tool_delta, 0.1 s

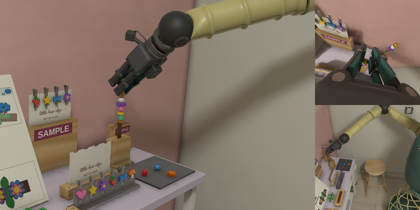R -84 202 1038, -57 71 42, 59 0 81, 17. Camera 435, 2 24 97, 100 -8 0

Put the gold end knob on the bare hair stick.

R499499501500500500494
